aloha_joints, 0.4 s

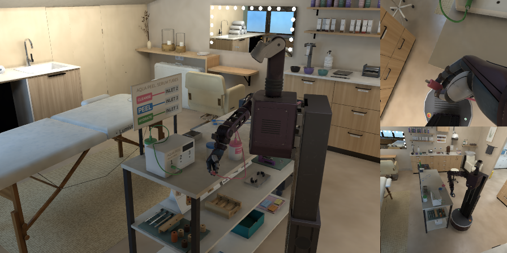R joints 39 73 -82 133 53 -40 104, 290 -120 949, -32 75 -58, 74 -19 -65, 8, tips 11 26 105, 21 47 106, 6 47 106, -8 36 47, -18 35 42. Torso joints 786. Base. Camera 0 1270 1713, 26 -90 -35, -96 -28 0
[0.682, 1.279, -1.423, 2.323, 0.926, -0.706, 1.818, 0.10, 0.011, 0.026, 0.105, 0.021, 0.047, 0.106, 0.006, 0.047, 0.106, -0.008, 0.036, 0.047, -0.018, 0.035, 0.042, 0.786, 0.000, 0.000, 0.000]

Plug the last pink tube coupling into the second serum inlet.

[0.723, 1.276, -1.359, 2.228, 1.153, -0.892, 2.121, 0.00, 0.015, 0.047, 0.098, 0.018, 0.036, 0.102, 0.005, 0.037, 0.101, -0.008, 0.037, 0.047, -0.018, 0.034, 0.043, 0.786, 0.000, 0.000, 0.000]
